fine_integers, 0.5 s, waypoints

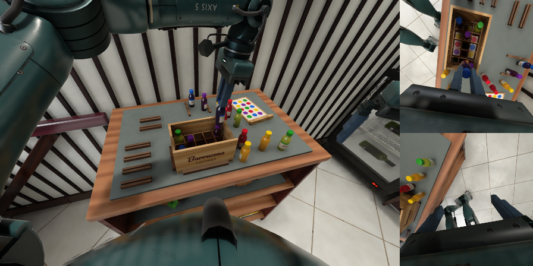R 335 -336 231, 0 0 -100, -43 -90 0, 110. L 486 -24 227, -5 17 -98, 95 31 0, 17. Base. Head 5 45. Camera 110 7 466, 70 6 -71, 9 -100 0
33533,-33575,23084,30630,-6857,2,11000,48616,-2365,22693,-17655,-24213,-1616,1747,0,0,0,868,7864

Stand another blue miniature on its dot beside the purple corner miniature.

33546,-33550,23103,30632,-6858,6,11000,48145,-3579,22289,-17270,-24475,-1574,0,-9,8,1,847,7864
